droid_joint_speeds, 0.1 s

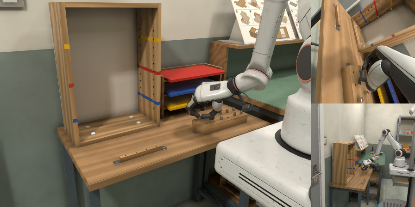R joints 31 36 129 -52 -56 1, 575 -118 51, 46 -12 -88, 62 75 22, 0, tips 24 53 155, 26 79 157, 9 62 100, -14 58 89, -30 56 80. Torso joints 515. Base. Camera -181 561 480, 80 -49 -35, -52 -85 0

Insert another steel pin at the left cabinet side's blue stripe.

[0.00, -0.11, 0.04, -0.07, 0.03, 0.08, 1.00, 0.000, 0.000, 0.000, 0.000, 0.000, 0.000, 0.000, 0.000, 0.000, 0.000, 0.000, 0.000, 0.000, 0.000, 0.000, 0.000, 0.000, 0.000, 0.00]
